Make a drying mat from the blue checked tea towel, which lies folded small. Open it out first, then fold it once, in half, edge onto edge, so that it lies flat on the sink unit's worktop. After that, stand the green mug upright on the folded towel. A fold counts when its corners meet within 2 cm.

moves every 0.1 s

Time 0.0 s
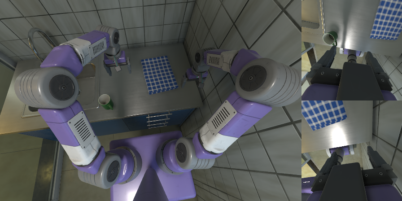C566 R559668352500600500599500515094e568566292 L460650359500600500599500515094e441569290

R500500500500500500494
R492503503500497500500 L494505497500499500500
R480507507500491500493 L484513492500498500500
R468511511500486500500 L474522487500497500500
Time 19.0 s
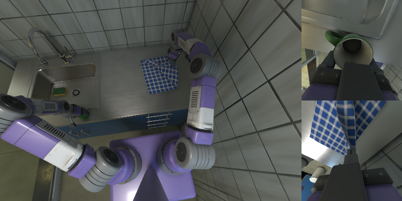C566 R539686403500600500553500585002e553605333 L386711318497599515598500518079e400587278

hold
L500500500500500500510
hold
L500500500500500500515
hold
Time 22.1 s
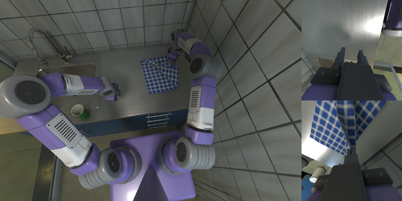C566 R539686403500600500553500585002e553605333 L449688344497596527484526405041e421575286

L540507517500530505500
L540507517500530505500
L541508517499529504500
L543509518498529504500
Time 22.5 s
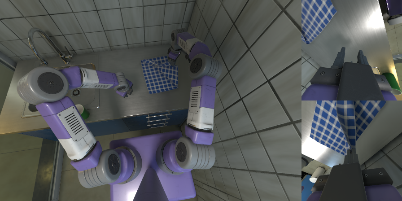C566 R539686403500600500553500585002e553605333 L467691352503597525442522421041e426581298

L545511519497528505500
L546513519496527505500
L546515519494525504500
L546517520492523504500
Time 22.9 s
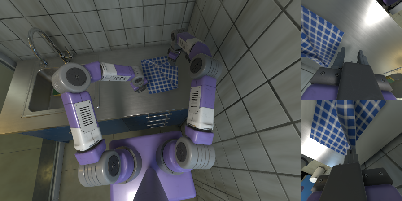C566 R539686403500600500553500585002e553605333 L487697361504599516415512449041e435594312

L545518520491522504500
L543518518491520504500
L536515515492516503500
L527511512494512503500
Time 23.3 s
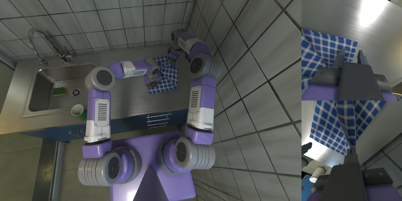C566 R539686403500600500553500585002e553605332 L504705368501600501404501473041e451612322

L515506507498507502500
L504502503500502500500
L499500501
hold
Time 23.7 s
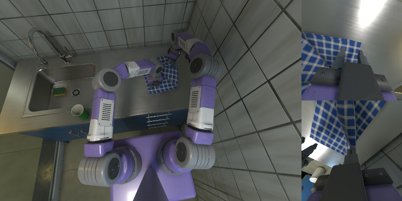C566 R539686403500600500553500585002e553605333 L507706369500600500403500477041e456616324

L500501501
L501509501500501500500
L502518502
L503523503500502500500
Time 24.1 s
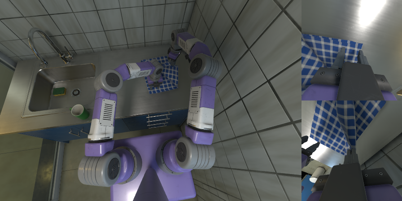C566 R539686403500600500553500585002e553605333 L508711370500600500402500478041e457619324

L503523502
L502518501e503514502
L501513501e500511501
L500509500
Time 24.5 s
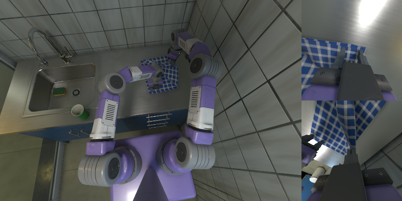C566 R539686403500600500553500585002e553605333 L508718370500600500402500479041e459625325

L500506500
L500503500
L500502500
hold
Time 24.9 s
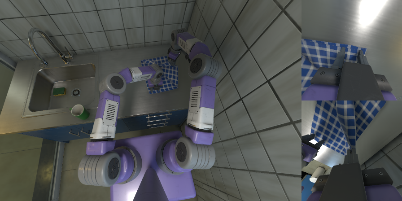C566 R539686403500600500553500585002e553605333 L508720370500600500402500479041e459627325

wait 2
L500500500500500500493
L500501500
hold
L500501500500500500504
hold
L500500500500500500497
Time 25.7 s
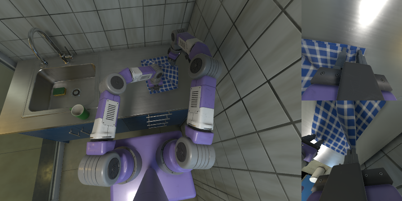C566 R539686403500600500553500585002e553605333 L508720370500600500402500479035e459627325

hold
hold
L500501500500500500508
hold
hold
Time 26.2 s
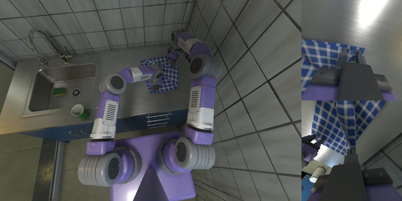C566 R539686403500600500553500585002e553605333 L508720370500600500402500479031e459627325

hold
L500500500500500500493
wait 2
L500501500500500500504
hold
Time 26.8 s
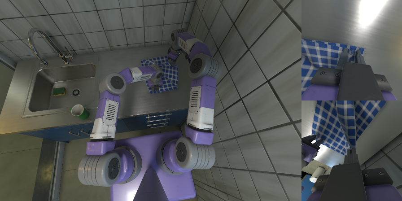C566 R539686403500600500553500585002e553605333 L508720370500600500402500479026e459627325

hold
L501500501500500500493
hold
hold
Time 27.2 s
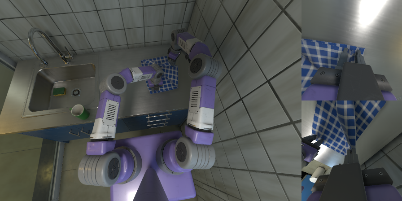C566 R539686403500600500553500585002e553605333 L508720370500600500402500479026e460627325

L500501500500500500504
L500501500500500500497
hold
L500500500500500500493
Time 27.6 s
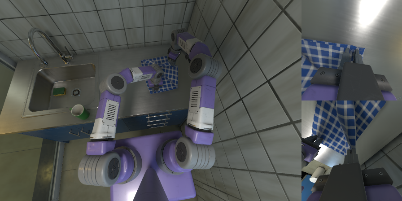C566 R539686403500600500553500585002e553605333 L509720370500600500402500479014e460627325

hold
L500501500500500500497
hold
hold
hold
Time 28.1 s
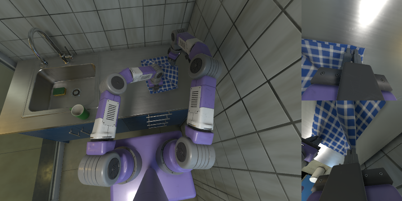C566 R539686403500600500553500585002e553605333 L509720370500600500402500479011e460627325

L501500500500500500496
hold
L500500500500500500497
hold
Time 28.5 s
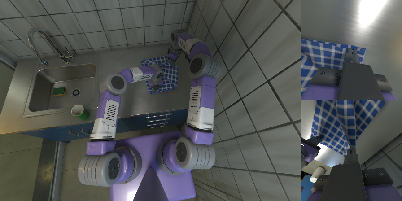C566 R539686403500600500553500585002e553605333 L509720370500600500402500479002e460627325

hold
L500501500
hold
L500500500500500500504
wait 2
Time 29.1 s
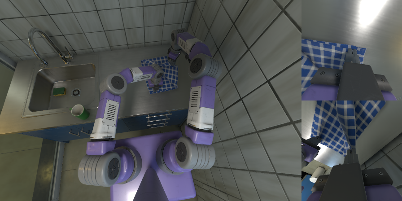C566 R539686403500600500553500585002e553605333 L509720370500600500402500479003e460627325

hold
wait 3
R500498500 L501499500
R500492500e500492500 L501493500e500493500
R500484500e500484500 L500484500e499484500
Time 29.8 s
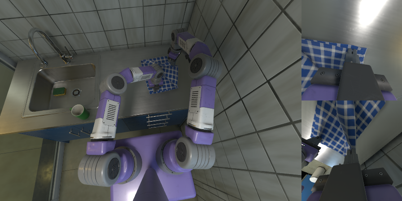C566 R539685403500600500553500585002e553605332 L509720370500600500402500479003e460627325

R500477500e500479500 L500477500e499477500
R500473500e500477499 L500473500e499475500
R500475500e500477499 L500475500e499476500
R500479500e500479500 L500479500e499479500
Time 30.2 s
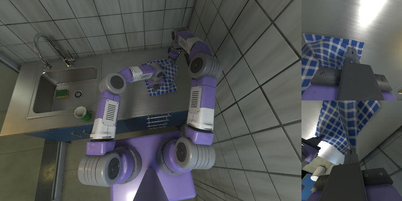C566 R539684403500600500553500585002e553605332 L509718370500600500402500479003e459626325

R500480500e500480500 L500480500e500480500
R500481500e500480500 L500481500e500480500
R500483500e500481500 L500483500e500481500
R500488500e500484501 L500488500e501485500
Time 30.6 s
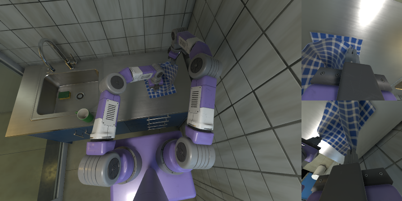C566 R538684403500600500553500585002e553605332 L509719370500600500402500479003e460626325

R500495500
L500499500
hold
hold
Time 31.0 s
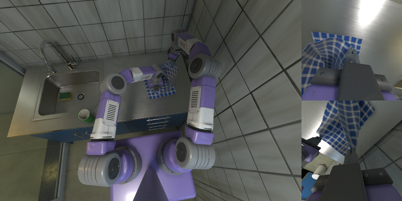C566 R539686403500600500553500585002e553606332 L509720370500600500402500479003e460627325

hold
R500499500
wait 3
L500500500
hold
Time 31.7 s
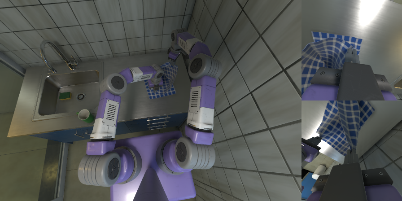C566 R539686403500600500553500585002e553605333 L509720370500600500402500479003e460627325

R497499502501500500500 L497497498501499499500
R489498505504500501500 L491490491503494498500
R480497509507500502500 L483482485505489497500
R473495511509500502500 L478477480506485496500
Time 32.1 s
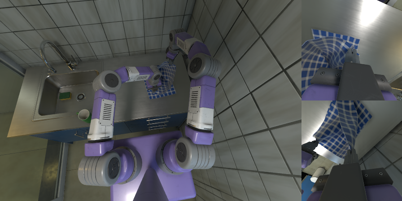C566 R534685405499600505553496585002e552604332 L505716367502600505404504471003e453619324

R471495513511500502500 L476475477506484495500
R471495514511500503500 L475474477506483495500
R471495514510500503500 L475474477507483495500
R470494513510500503500 L475474477507483495500e481459475
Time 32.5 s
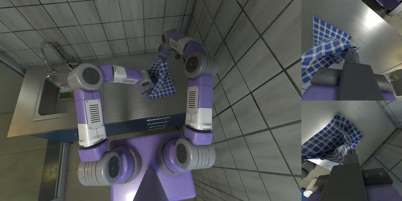C566 R523683410495598519553486584002e547602332 L496706358507599515414514451003e442598316

R468493512511500503500 L474473478506483496500e482461472
R465490511511500504500 L472471479506483496500e485462469
R463487510510500505500 L471469480506482496500e485463465
R460484508510500506500 L469467481506482496500
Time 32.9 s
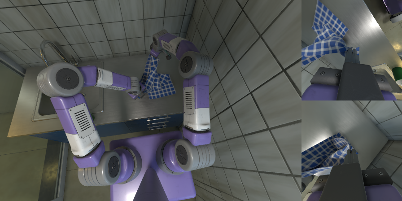C566 R506679416489593536555475580002e541599331 L482692348508595529432527431003e435581302

R456481506510500507500 L468465483505482496500
R452477504510500508500 L466463486505483497500
R449474501510500509500 L465462488504483498500
R449471499509500510500 L466462490504484498500
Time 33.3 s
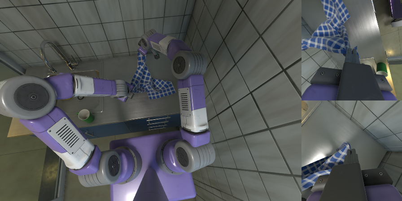C566 R485669417478584549558471576002e533595328 L467675341504592538454536419003e429567281

R450470498508499510500 L467463492504485498500
R450470497507499510500 L468463494503486498500
R450470497507500511500 L468463494502486498500
R450470497508500511500 L467463493503485498500
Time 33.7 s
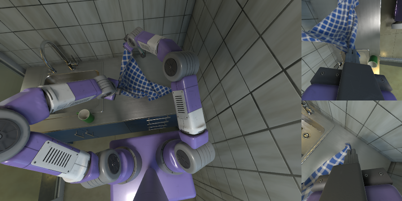C566 R462656416466574558562472573002e525591324 L453659338498590543474541413003e428560259

R450470497508499510500 L467464493503485498500
R451469497508499510500 L467463493503486498500
R452468497508499511500 L468461494504486498500
R455465498509499511500 L469459494505486499500
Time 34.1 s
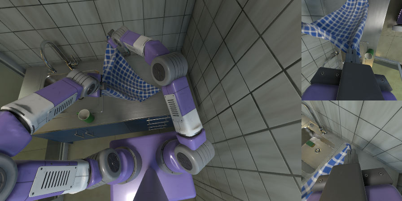C566 R441642415454560565566474571002e515591320 L438642334491588547495547412003e432557240

R458462498509499511500 L472456494506487499500
R463460499510499511500 L474453495507488499500
R469458500511499512500 L477452496508489500500
R474457501512499512500 L480452497508491501500
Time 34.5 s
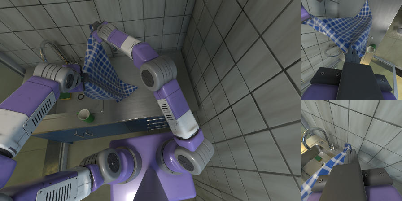C566 R424624414444541572569475568002e506591316 L427622332482583554512556418003e436558227

R478457501512499512500 L483451497509492501500
R482456502512499512500 L485451498510492501500
R485455502512500511500 L487451498510492501500
R486456502512500511500 L487451498510493502500
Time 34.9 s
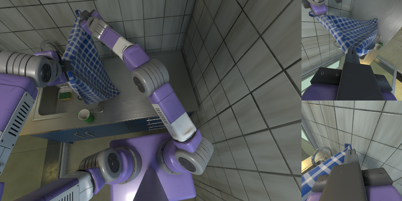C566 R416605414438518576572476564002e500591312 L420600331474574562520567429003e439559219

R487458502511499511500 L488453498510494502500
R489464502510499509500 L490459499509494501500
R493473502508500507500 L492470499506495501500
R496487502 L496485499503498501500
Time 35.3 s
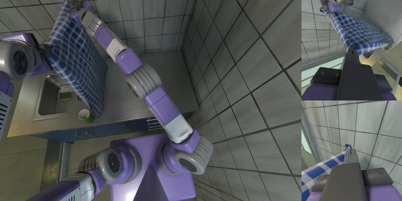C566 R411589415436498577575477562002e495596311 L415582330468565569524576440003e441560217

hold
hold
hold
hold
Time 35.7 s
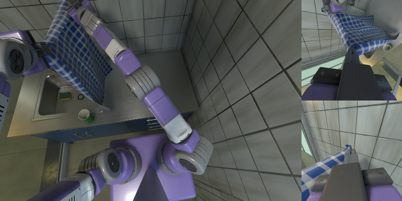C566 R410588414436496576575477562002e494596311 L415581330467564570524577440003e441560217

hold
hold
hold
hold
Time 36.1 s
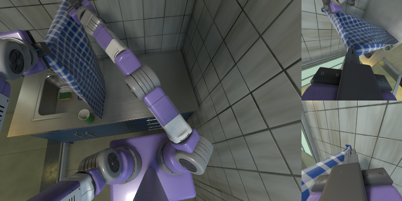C566 R410588414436496576575477562002e494596311 L415581330467564570524577440003e441560217

hold
hold
hold
hold
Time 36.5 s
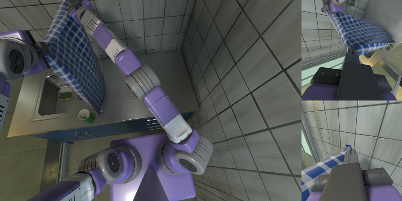C566 R410588414436496576575477562002e494596311 L415581330467564570524577440003e441560217

hold
hold
hold
hold
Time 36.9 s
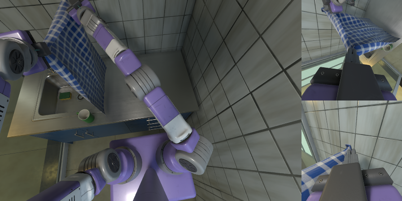C566 R410588414436496576575477562002e494596311 L415581330467564570524577440003e441560217

hold
hold
hold
hold
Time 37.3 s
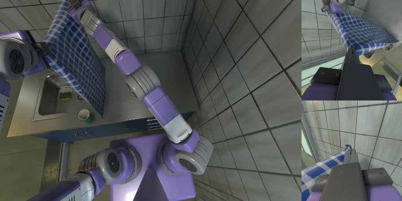C566 R410588414436496576575477562002e494596311 L415581330467564570524577440003e441560217

hold
hold
hold
hold
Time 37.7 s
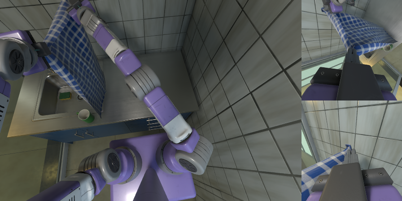C566 R410588414436496576575477562002e494596311 L415581330467564570524577440003e441560217

hold
hold
hold
hold
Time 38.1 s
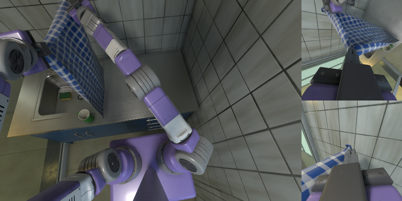C566 R410588414436496576575477562002e494596311 L415581330467564570524577440003e441560217

hold
hold
hold
hold
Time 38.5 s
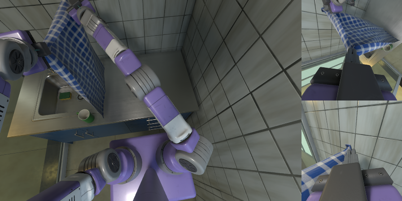C566 R410588414436496576575477562002e494596311 L415581330467564570524577440003e441560217

hold
hold
hold
hold
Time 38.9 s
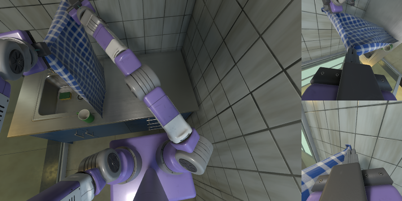C566 R410588414436496576575477562002e494596311 L415581330467564570524577440003e441560217

hold
hold
hold
hold
